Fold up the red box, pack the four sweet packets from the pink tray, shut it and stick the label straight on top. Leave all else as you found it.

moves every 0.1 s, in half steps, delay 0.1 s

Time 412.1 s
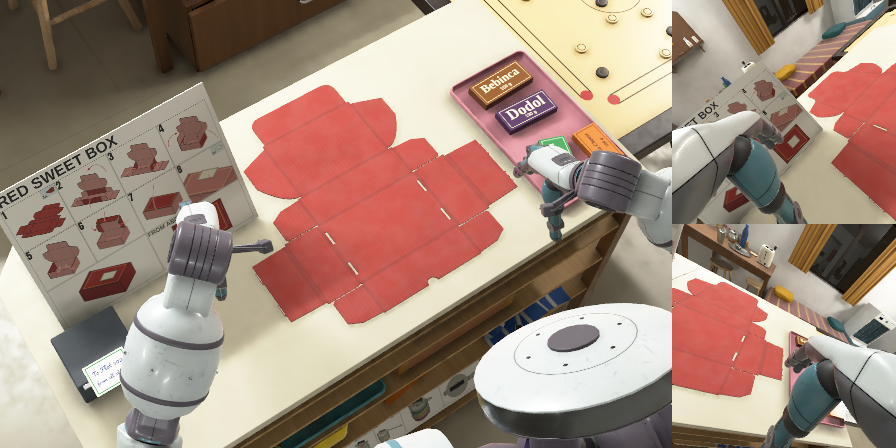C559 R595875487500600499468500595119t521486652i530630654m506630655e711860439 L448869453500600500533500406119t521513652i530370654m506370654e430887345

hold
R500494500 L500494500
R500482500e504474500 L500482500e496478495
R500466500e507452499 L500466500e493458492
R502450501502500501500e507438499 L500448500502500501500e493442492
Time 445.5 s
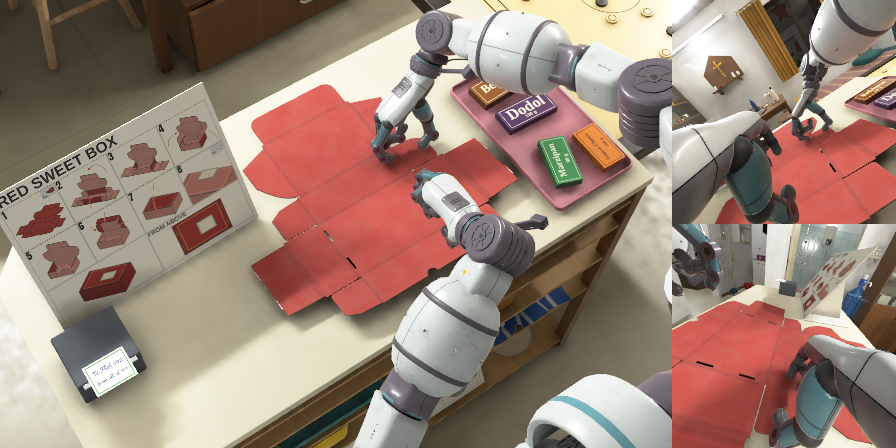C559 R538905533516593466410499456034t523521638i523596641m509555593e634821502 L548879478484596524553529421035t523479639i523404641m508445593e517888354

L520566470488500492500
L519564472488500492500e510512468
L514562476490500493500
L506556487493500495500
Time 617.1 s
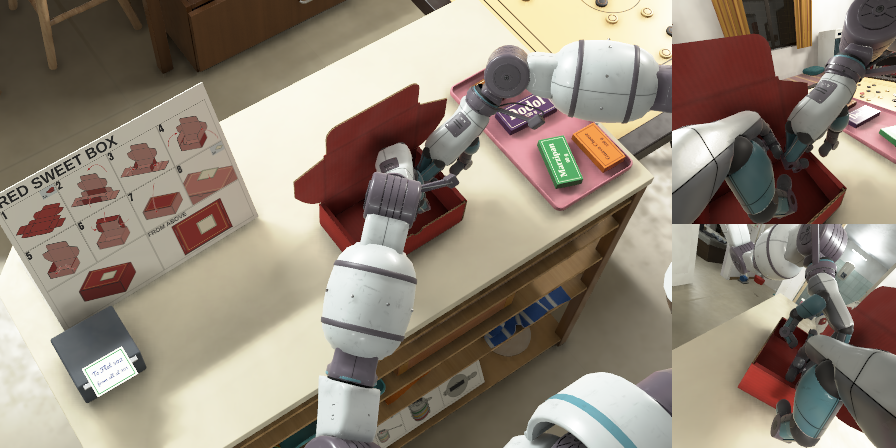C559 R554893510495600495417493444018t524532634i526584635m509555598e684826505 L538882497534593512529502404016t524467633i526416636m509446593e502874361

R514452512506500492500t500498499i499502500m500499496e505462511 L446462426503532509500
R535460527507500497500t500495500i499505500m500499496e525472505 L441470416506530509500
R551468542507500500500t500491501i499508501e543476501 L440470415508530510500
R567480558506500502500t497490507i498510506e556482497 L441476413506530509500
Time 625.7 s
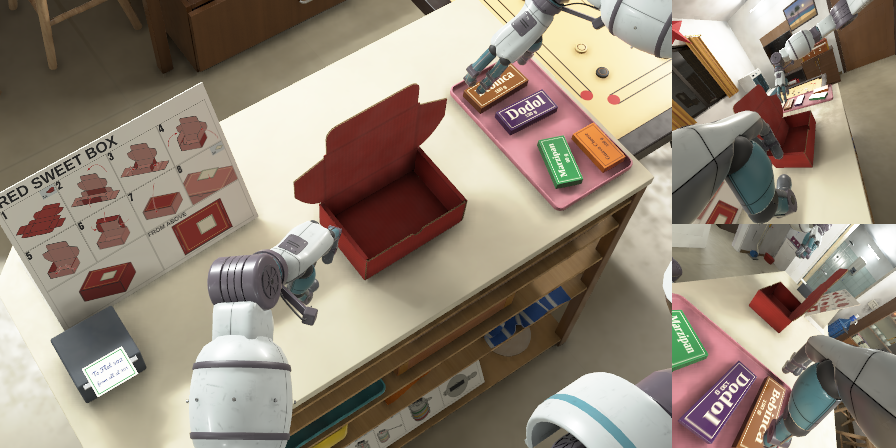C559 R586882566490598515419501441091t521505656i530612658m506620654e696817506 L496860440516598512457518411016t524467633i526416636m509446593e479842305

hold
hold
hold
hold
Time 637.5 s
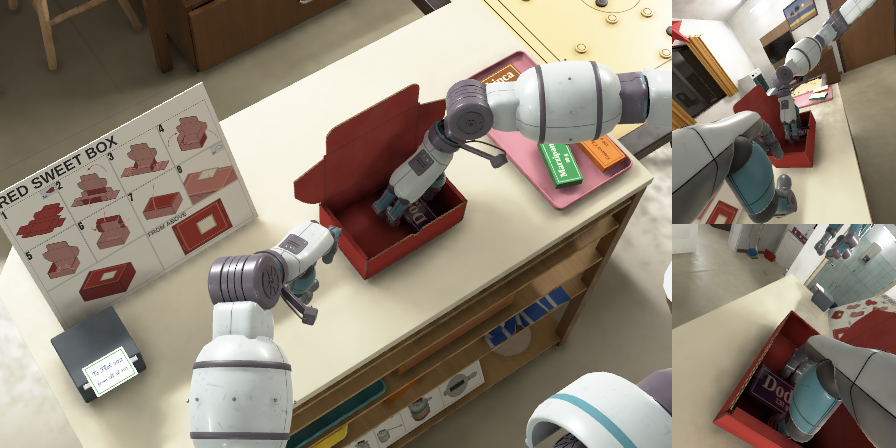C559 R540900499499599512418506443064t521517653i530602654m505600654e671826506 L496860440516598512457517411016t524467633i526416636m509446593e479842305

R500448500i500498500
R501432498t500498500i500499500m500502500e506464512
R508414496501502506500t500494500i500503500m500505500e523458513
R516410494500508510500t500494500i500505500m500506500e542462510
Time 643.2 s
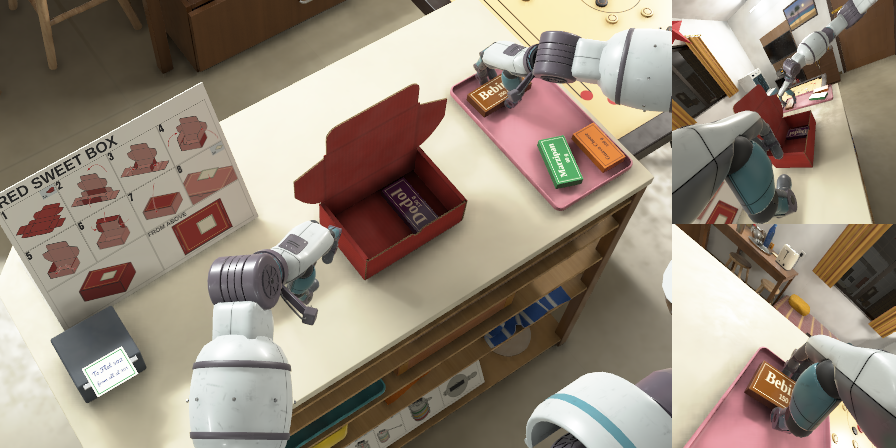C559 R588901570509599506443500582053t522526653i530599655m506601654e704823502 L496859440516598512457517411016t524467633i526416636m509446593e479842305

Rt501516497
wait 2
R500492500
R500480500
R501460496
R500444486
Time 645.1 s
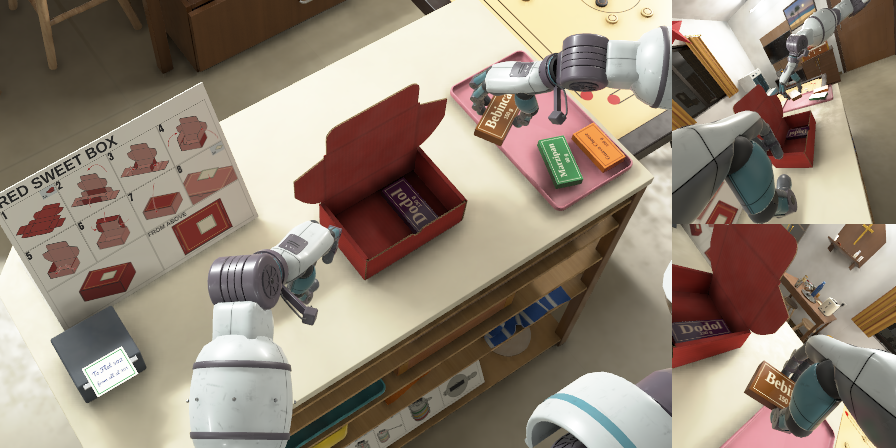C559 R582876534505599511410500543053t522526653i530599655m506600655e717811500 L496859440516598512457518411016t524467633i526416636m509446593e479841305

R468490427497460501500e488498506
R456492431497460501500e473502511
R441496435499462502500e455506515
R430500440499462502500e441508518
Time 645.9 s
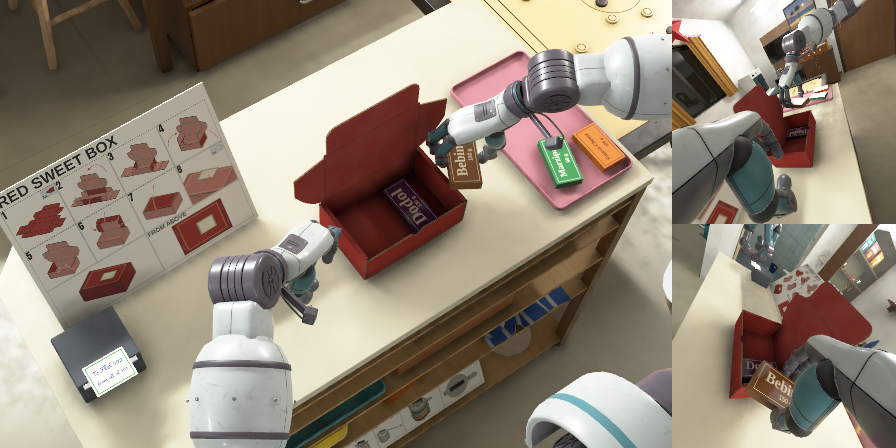C559 R559875507497599510401498490053t522526653i530599655m506600655e698814507 L496860440516598512457517411016t524467633i526416636m509446593e479842305

R415500444499462502500e410514511
R417502445498462503500e409516508
R417502445499462504500e409516505
R418502446501462503500e405518500
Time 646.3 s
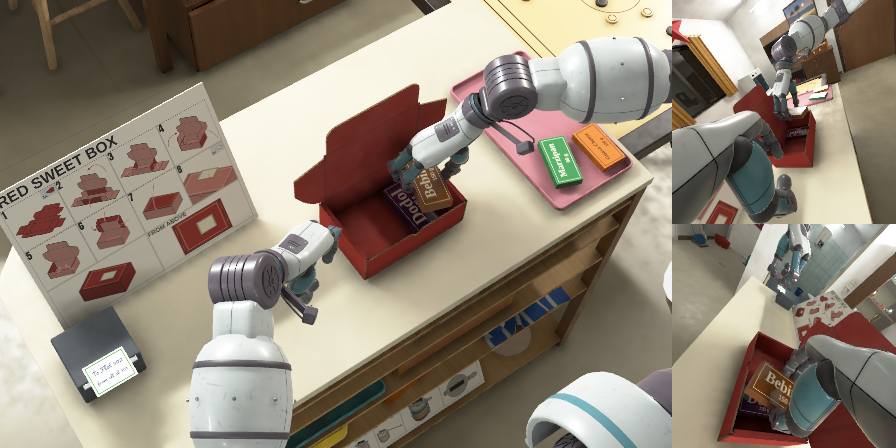C559 R541876496493599508407496464053t523526653i530599655m505600654e679817509 L496860440516598512457517411016t524467633i526416636m509446593e479842305

R422506451501466503500e409518495
R428514460499472502500e418520492
R448522476499484502500e440518492
R467524492
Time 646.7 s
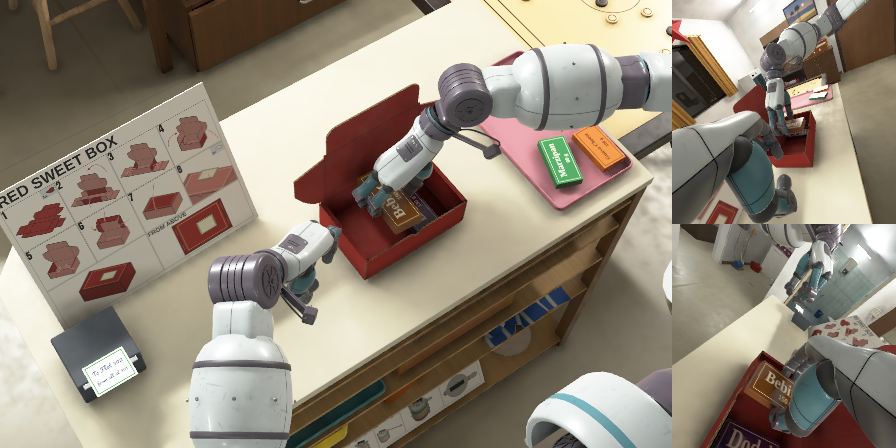C559 R526878487490599506418495444053t523526653i530599655m505600654e662820508 L496860440516598512457517411016t524467633i526416636m509446593e479842305

R487516501
R497506501
hold
hold
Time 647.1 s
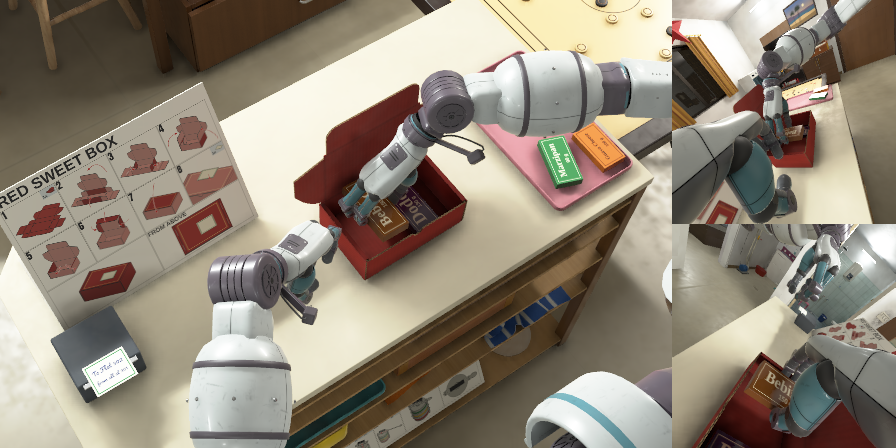C559 R523880487490599506418495443053t523526653i530599655m505600654e660822507 L496859440516598512457517411016t524467633i526416636m509446593e479842305

Rt500517497m501494499
R500504500
R502514501
R503528502
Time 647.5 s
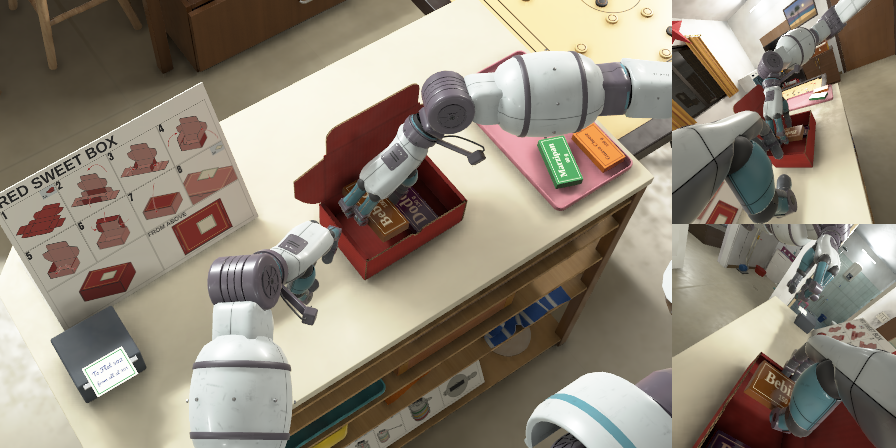C559 R523881487490599506418495443053t523526653i530599655m506600654e660822507 L496860440516598512457517411016t524467633i526416636m509446593e479842305

R505544503
R502554504
R501558503e498524492
R499554502e497520493
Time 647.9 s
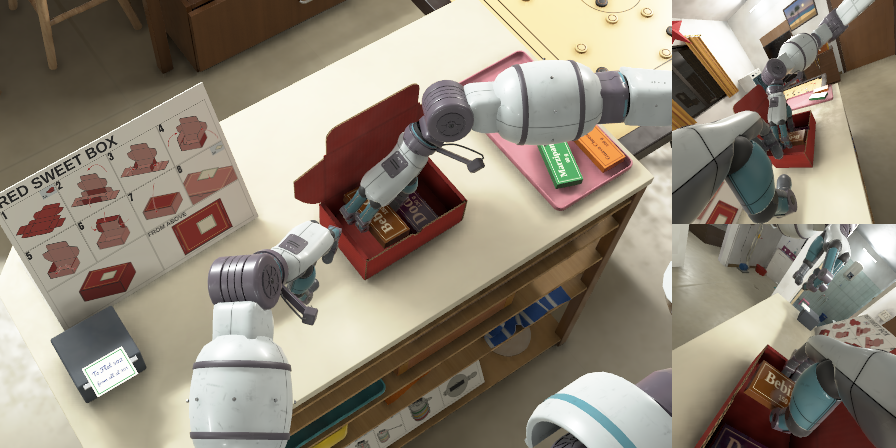C559 R524890487490599505418495443053t523526653i530599655m506600654e661827505 L496860440516598512457517411016t524467633i526416636m509446593e479842305

R499546502
R499538502
R498524503
R499516502t500509499i500495500m500497500
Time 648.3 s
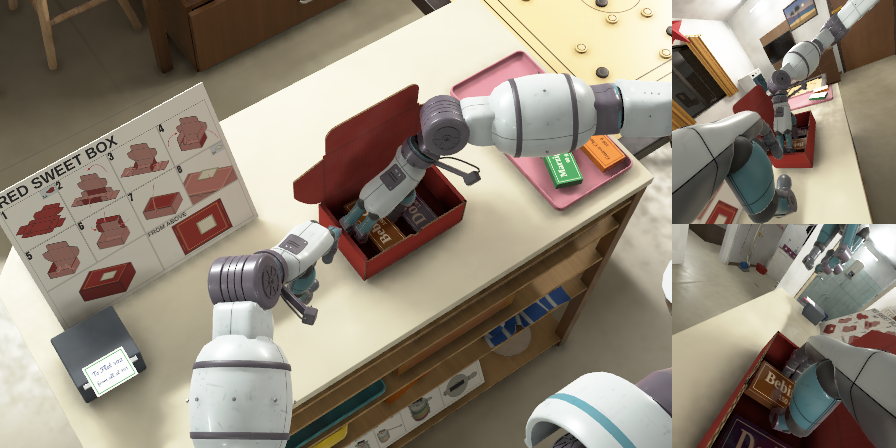C559 R523899488490599505418495443053t522526653i530599655m506600654e660831504 L496859440516598512457517411016t524467633i526416636m509446593e479842305

Rt501500500i500499500m500499500
Rt500499500i500501500m500501500
hold
Rt500499500i500501500m500501500
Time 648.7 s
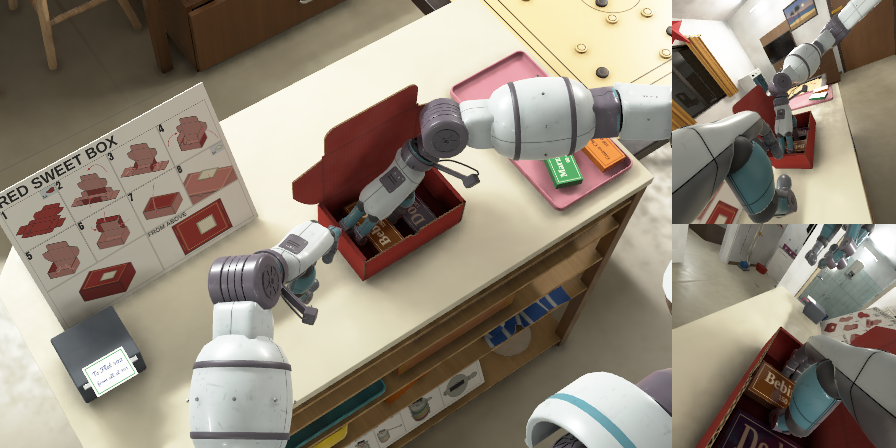C559 R523901488490599506418495443056t523524653i530600655m506600655e660832504 L496859440516598512457517411016t524467633i526416636m509446593e479842305

Ri500501500m500502500
Rt500495500i500505500m500506500
Rt499491500m500507500
Rt499491500i500502500
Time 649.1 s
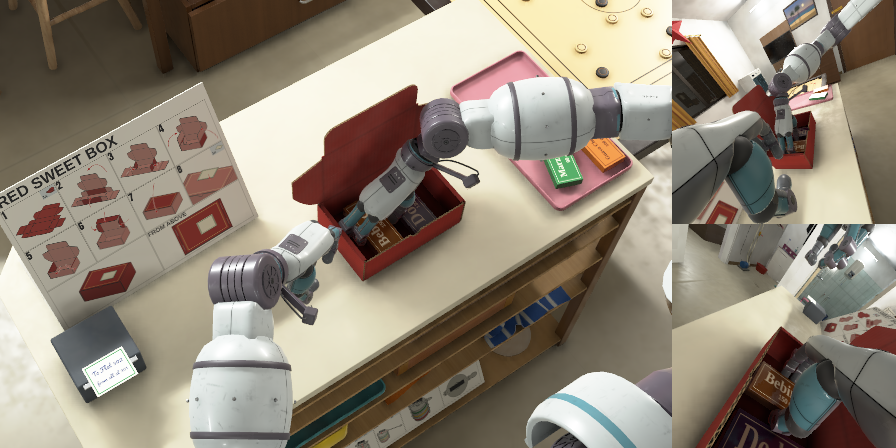C559 R523901488490599505418495443062t523522653i530604655m506604655e660832504 L496860440516598512457517411016t524467633i526416636m509446593e479842305

Rt499492500i500499500m500504499
Rt499494500i500498500
Rt499497500i500499500m500500499
Rt500501500i500498500m500496500
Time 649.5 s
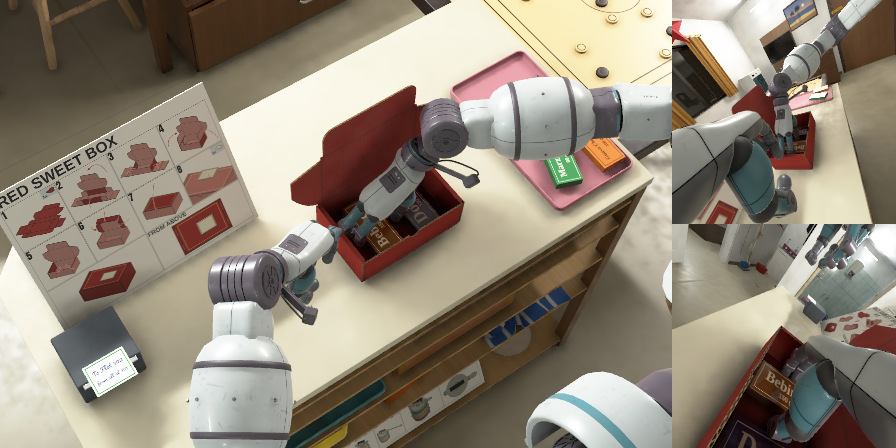C559 R523901488490599506418495443072t521513653i530604655m506607654e660832504 L496859440516598512457517411016t524467633i526416636m509446593e479842305

Rt500501500m500495501
Rt500503500m500500501
R500498500t501510500i500495500m500499500
R500488500t501515499i500491499m500497499
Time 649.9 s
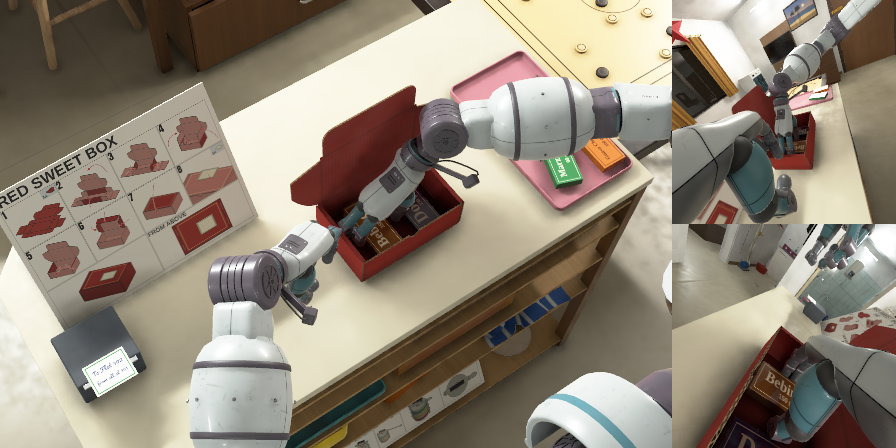C559 R523901488490599506418495443068t521515653i530602655m506604655e660831504 L496859440516598512457517411016t524467633i526416636m509446593e479842305

R500472500t500498500i500500499m500498500
R503450499t499492500i500503500m500499500
R506432499i500502500m500498500e508462513
R516418501504502498500t500494500i500503500m500501500
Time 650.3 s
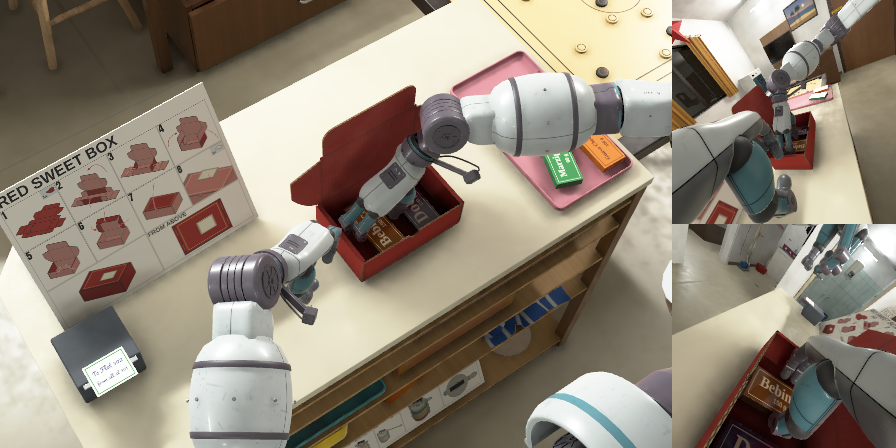C559 R523894488490599506418495443065t521516653i530601654m506602654e661827505 L496860440516598512457517411016t524467633i526416636m509446593e479842305

R530416506508506496500t500498500i500501500m500501500
R544428513508514496500t500496500i500505500m500505500
R554448520507522497500t500493500i500507500m500507500
R561472528504530498500t500490500i500510500m500510500e571468510
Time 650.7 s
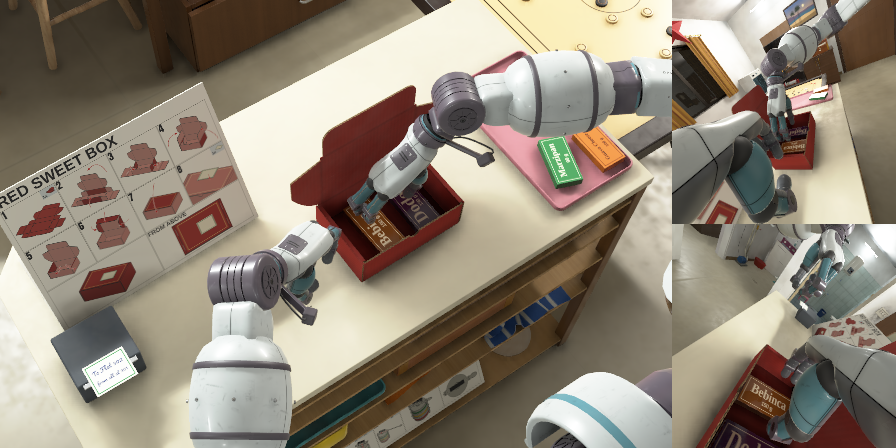C559 R530878490492599511414499449072t521512653i530605654m506604654e669818508 L496860440516598512457518411016t524467633i526416636m509446593e479842305

R565486533503536499500t500489500i500510500m500511500
R567494537500538500500t500489500i500510500m500511500
R567496537502538501500t500489500i500510500m500511500
R567498537503538499500t500489499i500509500m500511500
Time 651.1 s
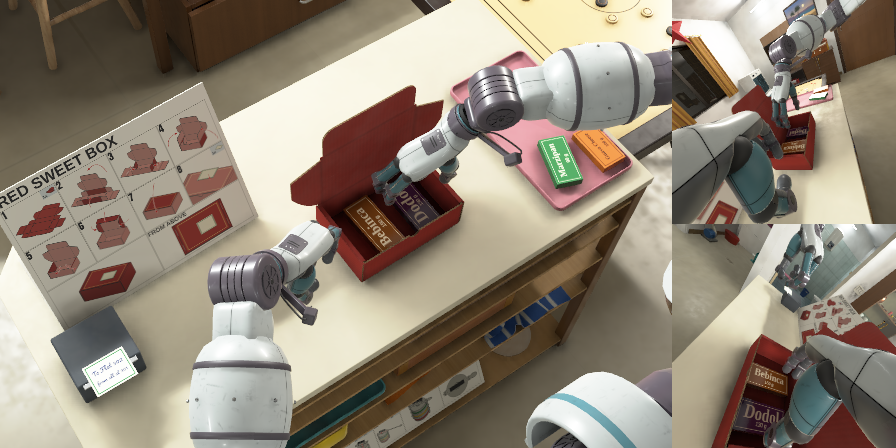C559 R544875497496599514404500472100t521498653i530618655m506618654e685815508 L496859440516598512457518411016t524467633i526416636m509446593e479842305

R568498535501538498500t501490498i500510499m500511500
R568496535500540500500t501490497i500510497m500510498e568490489
R567496537503540499500t500490496i500509496m500509497e567490488
R567496537503538499500i500507496e562492487
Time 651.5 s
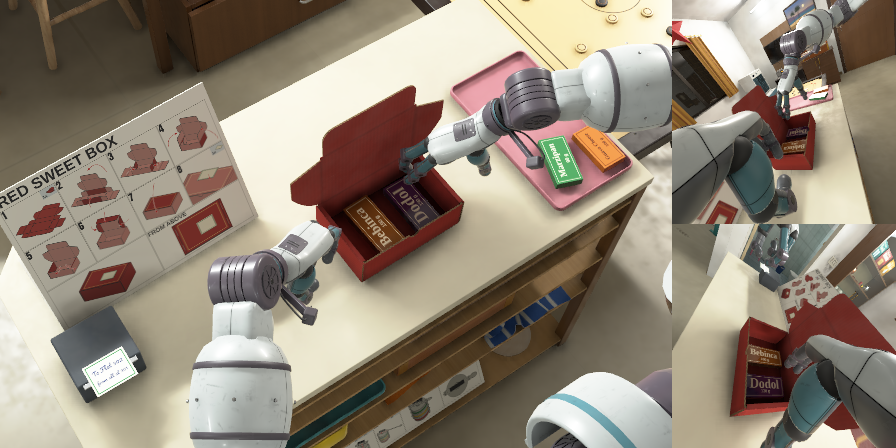C559 R558875504500599516400500499119t522485651i530630653m505632653e699813506 L496859440516598512457518411016t524467633i526416636m509446593e479841305

R567498537503538499500t500497498i500509496e558496486
R565500535503538499500
R564500534501538498500
R561506532501538498500
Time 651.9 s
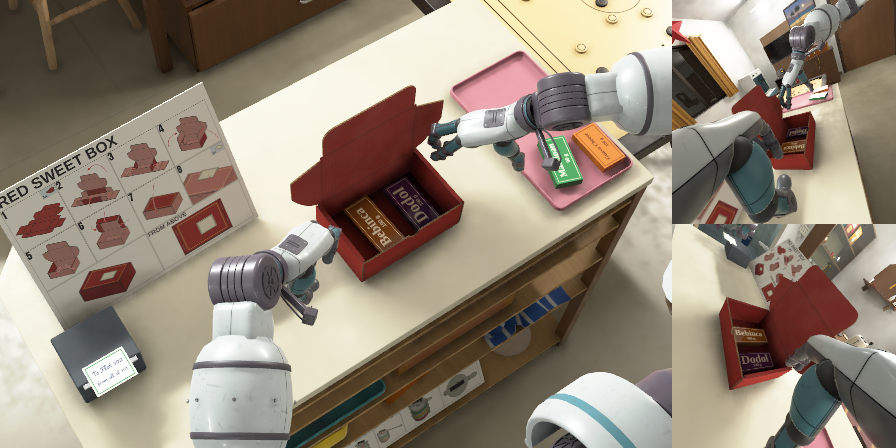C559 R571874511504599516403500526119t522480649i530633652m505636652e711813503 L496859440516598512457518411016t524467633i526416636m509446593e479842305

R557508527501538498500
R553514522501538498500
R551516521500538500500
R550520520500540500500e522502489
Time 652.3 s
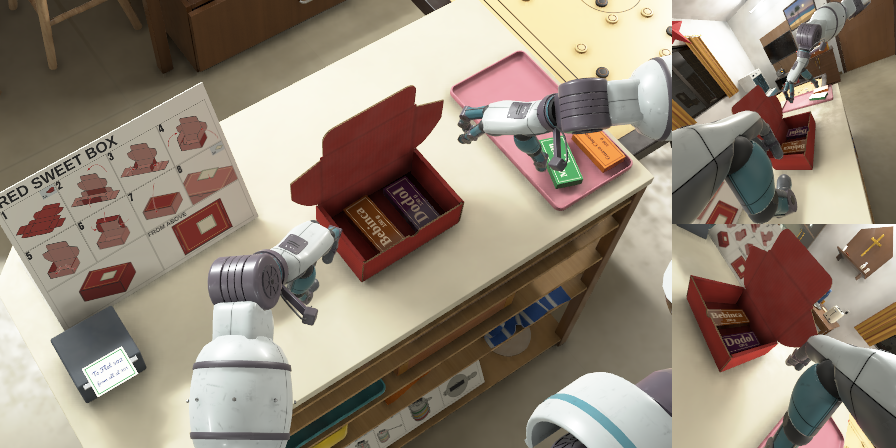C559 R583876516509599515414500551119t522480649i530634652m505636652e718814500 L496859440516598512457518411016t524467633i526416636m509446593e479842305

R550520520501540498500
R550518520501538498500
R550520520501538498500
R548518521501538498500
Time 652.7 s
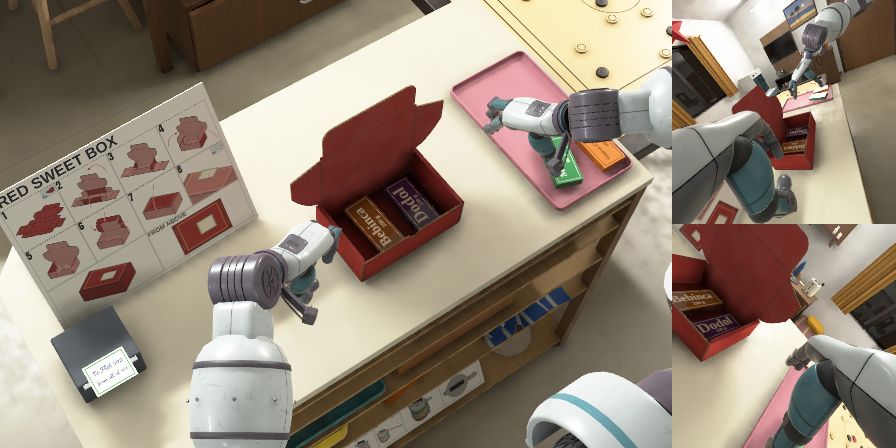C559 R594880520512599511431500573119t522480649i530634652m505636652e722815497 L496860440516598512457517411016t524467633i526416636m509446593e479842305

R550518520501538498500
R550520520501538498500
R550518520501538498500
R550520520501538498500e508502496
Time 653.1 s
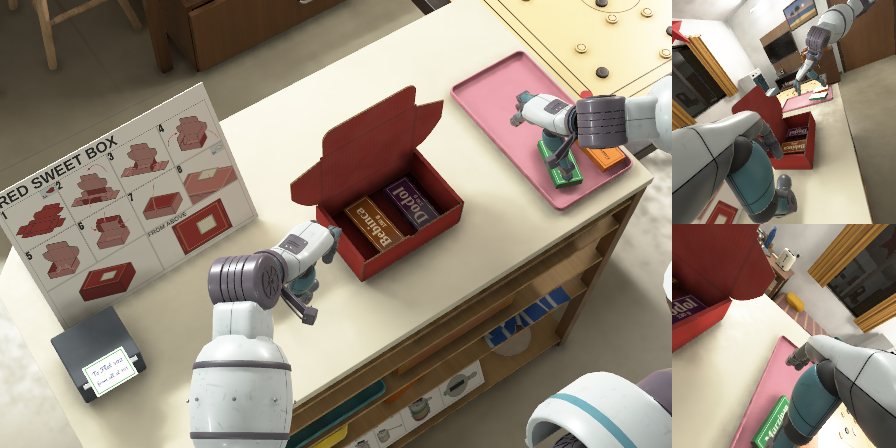C559 R604884524515599508454500589119t522480649i530634652m505636652e725817495 L496859440516598512457518411016t524467633i526416636m509446593e479841305

R548518521501538498500e507500497
R537514516500530500500
R526510508498520499500
R514504505
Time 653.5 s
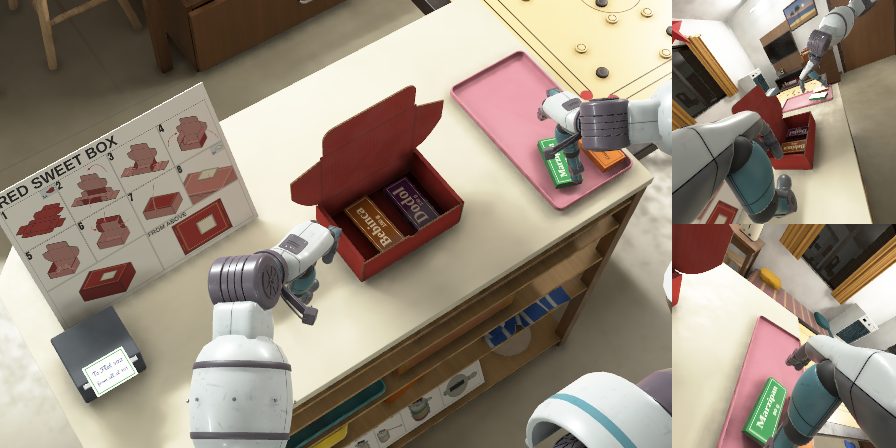C559 R613887527516599504476500597119t522480649i530634652m505636652e727817495 L496860440516598512457517411016t524467633i526416636m509446593e479842305

hold
R500500500501500498500
hold
hold
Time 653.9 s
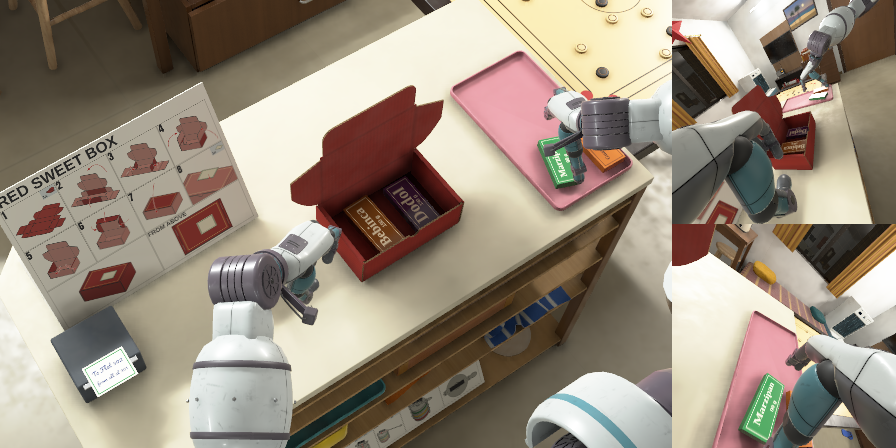C559 R614887528517598504478500598119t522480649i530634652m505636652e726817495 L496859440516598512457517411016t524467633i526416636m509446593e479842305

R500512500
R499524502500498500500
R499544502500496500500
R499552502500494500500t500501501i500495502m500497501
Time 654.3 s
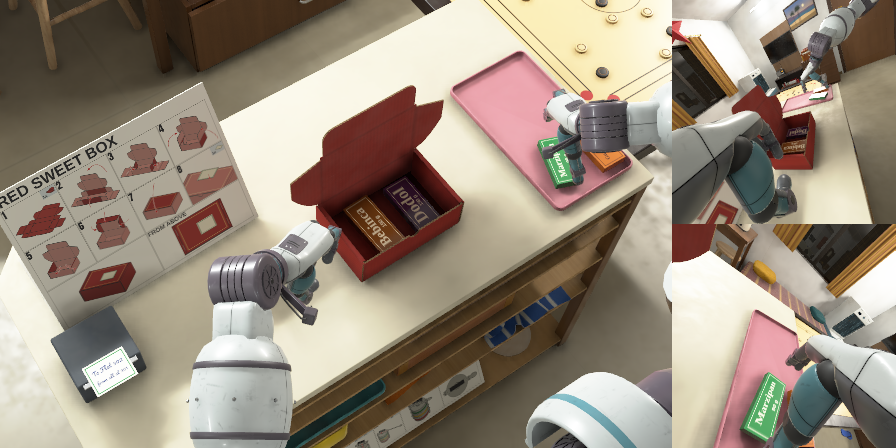C559 R614891528517598504477500597119t522480649i530634652m505636652e726819494 L496859440516598512457517411016t524467633i526416636m509446593e479842305

R499548502t500505503i500494502m500494503
R499532502500496500500
R498516503t500506503m500495502
R501508503t500503501i500499501m500499500
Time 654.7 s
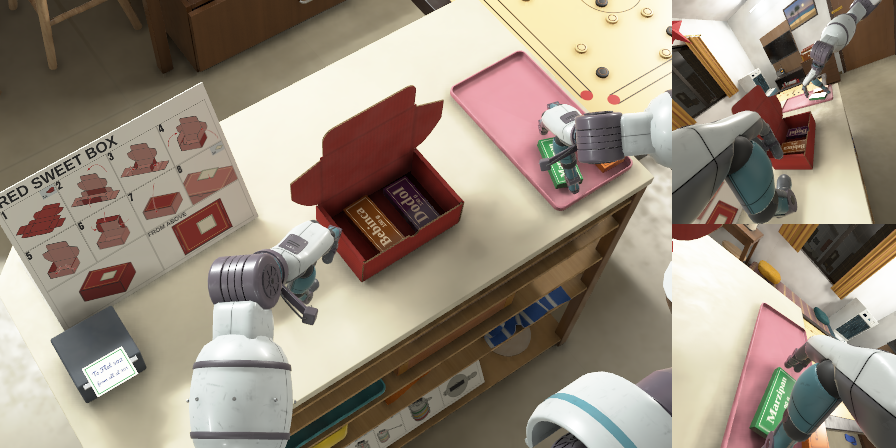C559 R614899528518598504474500597119t521484651i530627654m506631654e726822494 L496859440516598512457517411016t524467633i526416636m509446593e479842305

R499502504t500507502i500496501m500498500
Rt500502501i501500500
R498500503i500502499
hold
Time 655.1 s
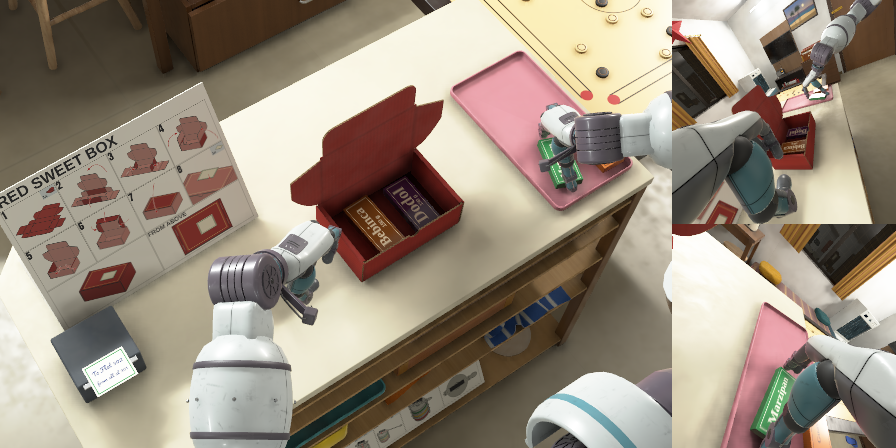C559 R614900529517598504474500597116t522489653i530622656m506629654e725822494 L496859440516598512457517411016t524467633i526416636m509446593e479842305

R499502502
R501506503e501494503
R501508503
R500510500
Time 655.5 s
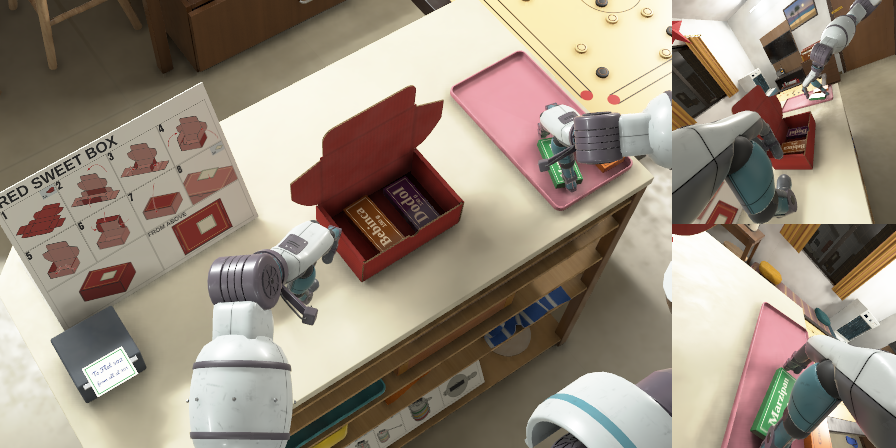C559 R614900529517598504474500597117t522488652i529622656m506628654e725821494 L496860440516598512457517411016t524467633i526416636m509446593e479842305

R500508500
R500506500
Ri501506498
R500504500t500503501m500498500
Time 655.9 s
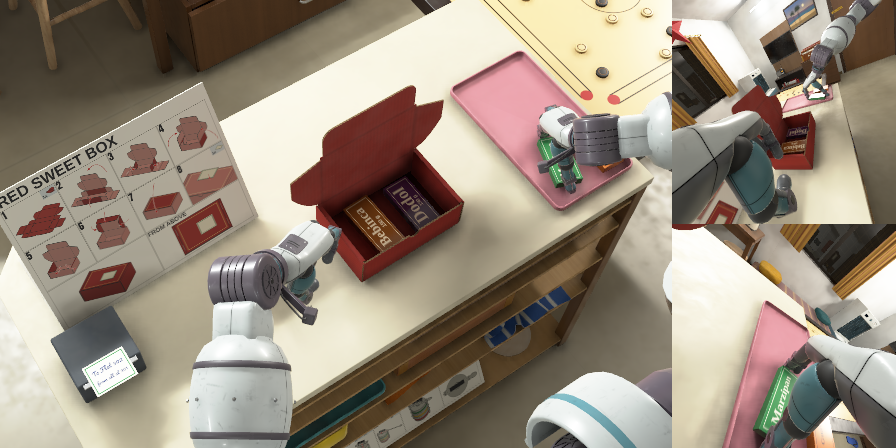C559 R614902529517598504474500597118t522488652i529623656m506628654e725822494 L496859440516598512457517411016t524467633i526416636m509446593e479842305

Rm500495500
Ri500505499m500492500
Rm500490500
Rt500504501i500502499m501500500
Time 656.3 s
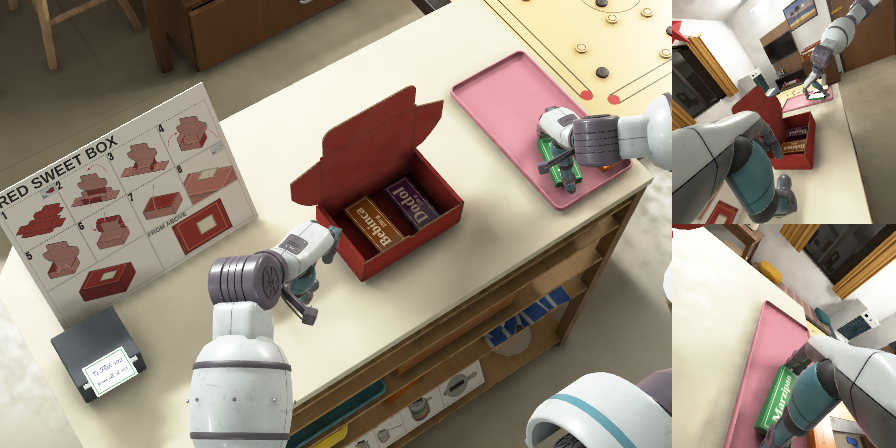C559 R614902529517598505474500597114t522489653i530626655m506620654e725822494 L496859440516598512457517411016t524467633i526416636m509446593e479842305

Rt500510502i500495501m500501500
Rt500517504i500490503m500499501
R500500500t500516503i500489503m500494500
Rt500515502i500488503m500491500
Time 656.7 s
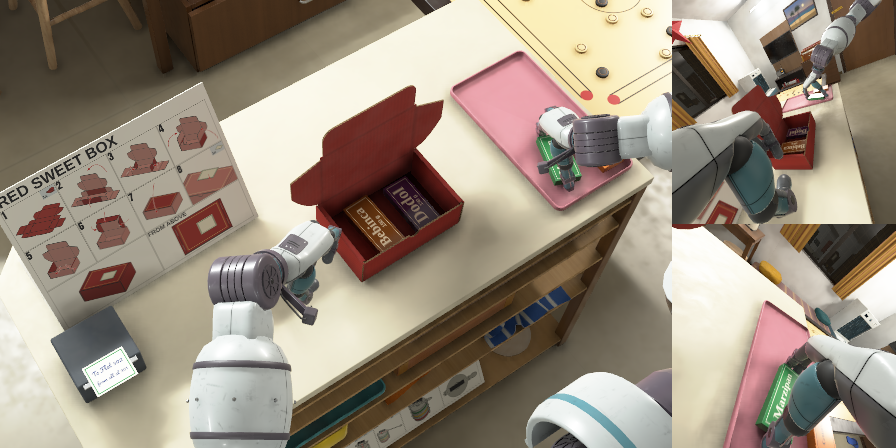C559 R614902529517598505474500597108t521495654i530625655m506623655e725822494 L496859440516598512457517411016t524467633i526416636m509446593e479842305

hold
hold
hold
R500492500t500516502
R500480500t500517502i500488502m500492500
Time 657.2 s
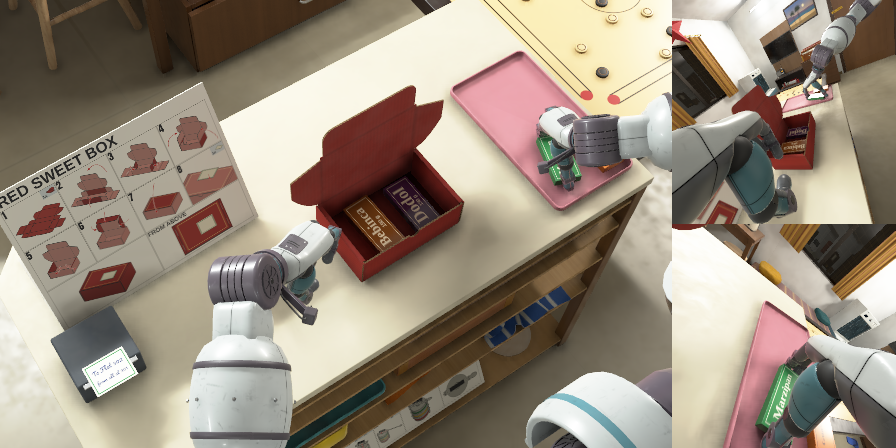C559 R614902529517598505474500597107t522495654i530624655m506621655e725822494 L496860440516598512457517411016t524467633i526416636m509446593e479842305

R497460498t500518502
R490442493
R482426488500498500500
R474422485500496500500e488476514
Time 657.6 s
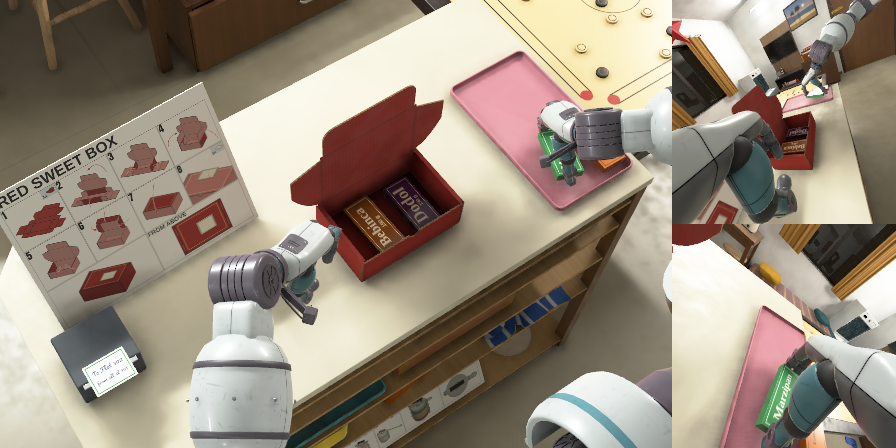C559 R612893528517598505474500597106t522495654i530622655m506621654e725819495 L496859440516598512457517411016t524467633i526416636m509446593e479842305

R468436480500488500500e485478514
R460456480500480500500
R454478478501470498500
R450488480501464498500
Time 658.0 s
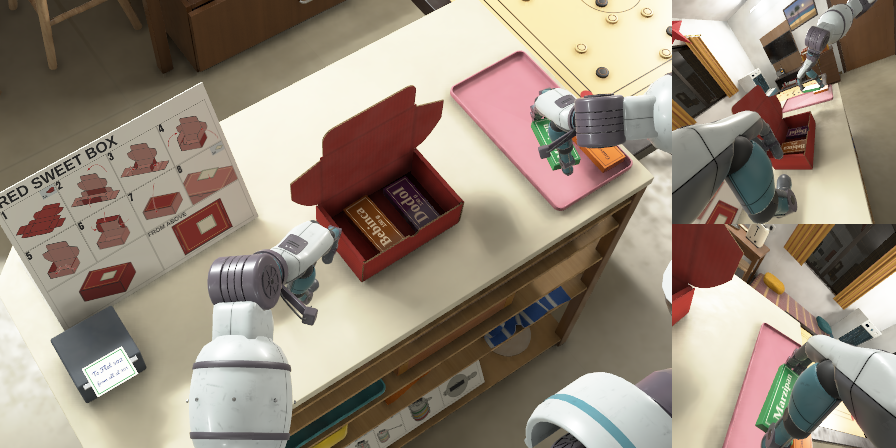C559 R605881525516598507464499593106t522495654i530622655m506621654e722816497 L496860440516598512457517411016t524467633i526416636m509446593e479842305

R449494479500462500500
R450496478500462500500
R450498478502460501500e487494505
R452498479502460501500
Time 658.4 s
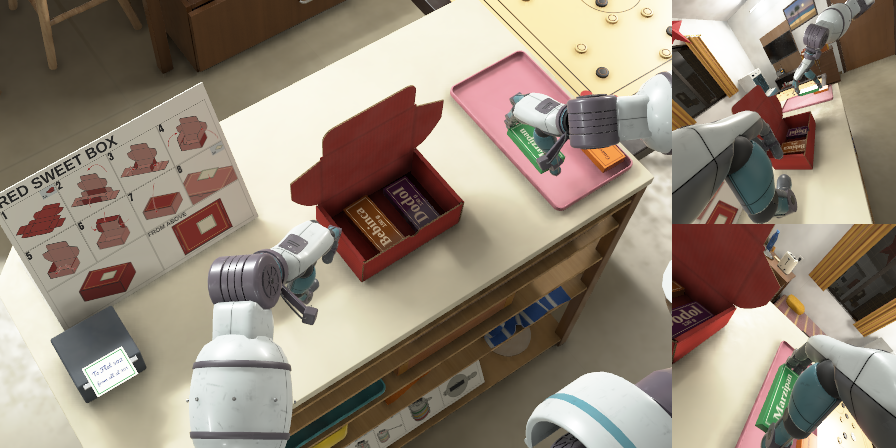C559 R595880521515598512441499580106t522495654i530622655m506621654e718816499 L496859440516598512457517411016t524467633i526416636m509446593e479842305

R450494480502462501500
R452496479500462500500
R450496478500462500500
R452496479502462501500
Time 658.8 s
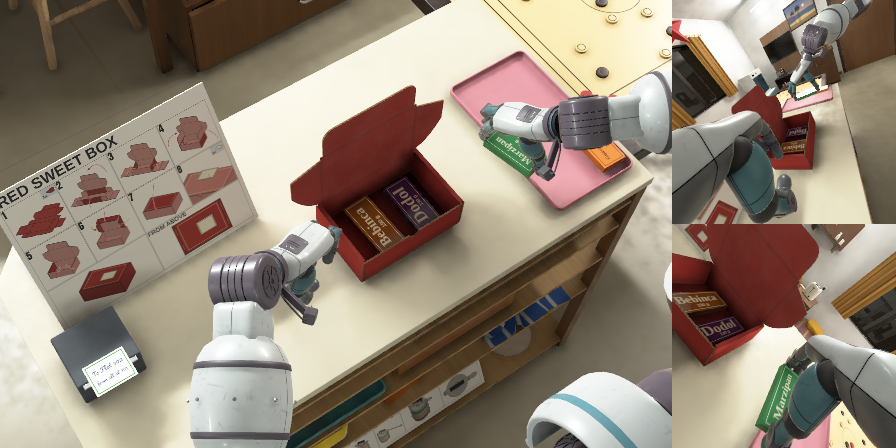C559 R585879517512598517421499561106t522495654i530622655m506621654e714816500 L496860440516598512457517411016t524467633i526416636m509446593e479841305

R450496478502462501500
R450496480502460501500e478490511
R450496480500460500500
R450494480500462500500
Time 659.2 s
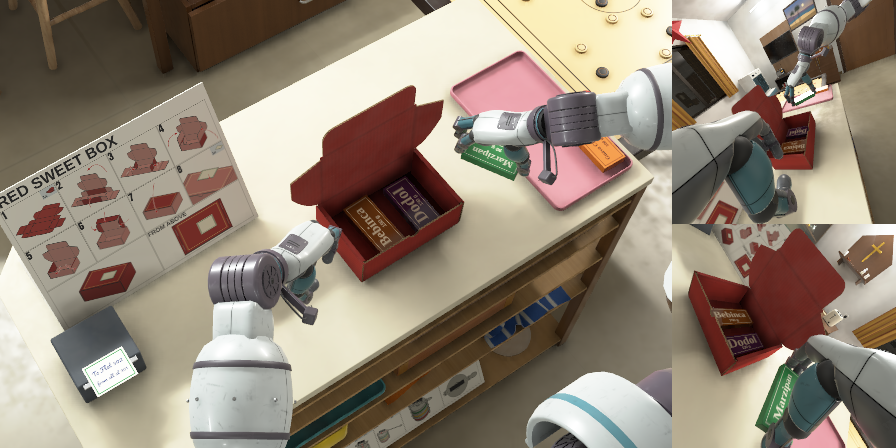C559 R574879513507598521407498537106t522495654i530622655m506621654e709815503 L496860440516598512457517411016t524467633i526416636m509446593e479842305

R450494480500462500500
R452494482500462500500
R450496480502462501500
R450496480502462501500
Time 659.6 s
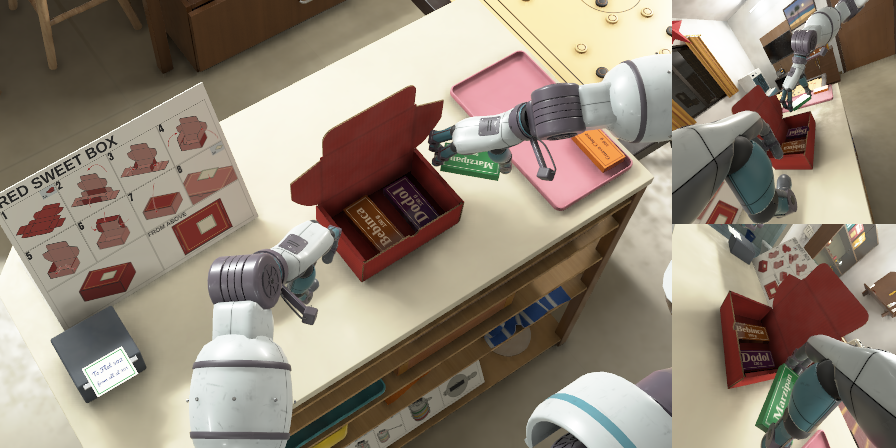C559 R564878509502597522401499511106t522495654i530622655m506621654e702814505 L496859440516598512457517411016t524467633i526416636m509446593e479842305

R450496480500462500500e459486513
R452496482500462500500e458484512
R452494482500462500500e455486513
R452496482500462500500e452492510
